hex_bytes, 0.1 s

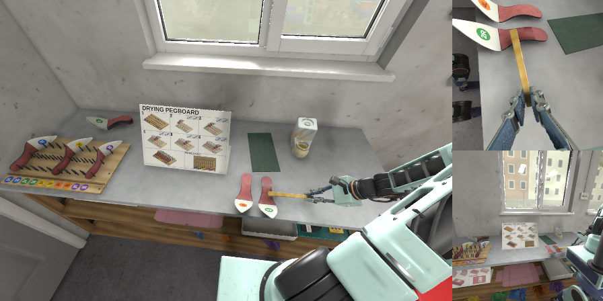R 352 710 365, -46 84 30, 10 -29 95, 13. Base. Head 6 49. Camera 756, 0 75 66, 100 0 0

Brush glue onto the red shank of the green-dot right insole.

8C47F88837F77F7802EF0800800800800800
